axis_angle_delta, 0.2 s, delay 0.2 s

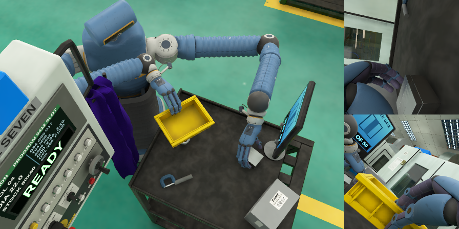R 468 253 142, 61 28 -74, 67 31 68, 8, tips 15 25 145, 23 49 142, 5 48 142, -10 52 138. L 670 548 32, 49 26 -83, -63 76 -14, 102, tips 15 17 141, 23 -100 142, 6 -100 142, -10 -100 138. Camera 1057 198 1209, -47 3 -88, 12 99 -3

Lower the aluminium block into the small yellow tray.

right position: 0.0 0.0 0.0; rotation: 0.45 -0.89 -0.07 0.1; gripper: 0.0; thumb: 0.2 2.6 -0.3; index: -0.3 -1.3 -0.5; middle: 0.0 -0.7 -0.4; ring: 0.0 -0.5 -0.2
left position: 0.1 0.0 -0.9; rotation: -0.55 -0.66 -0.51 0.1; gripper: 9.7; thumb: 0.0 -0.5 0.0; index: 0.0 0.3 0.0; middle: 0.0 0.3 0.0; ring: 0.0 0.3 0.0
